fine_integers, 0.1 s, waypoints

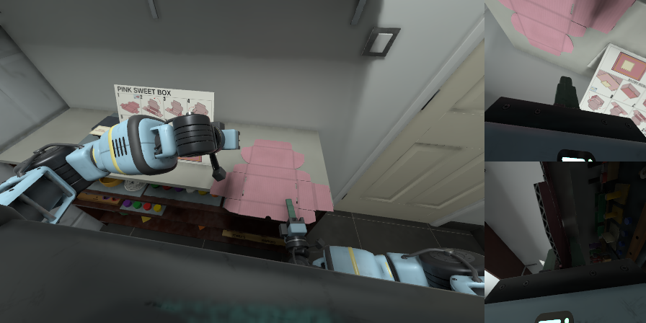R 437 -111 844, 99 16 0, 0 0 -100, 18. L 499 112 1061, 71 -13 -69, 1 98 -18, 0. Base. Head 9 49. Camera 119 12 1418, 65 10 -75, 15 -99 0
43732,-11097,84354,-12820,10830,-10896,1825,49928,11210,106146,-796,23448,-2144,0,0,0,0,1511,8498

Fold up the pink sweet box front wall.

43746,-11081,84345,-12867,10898,-10859,0,50017,11225,106068,-829,23466,-2088,0,0,-6,0,1445,8481
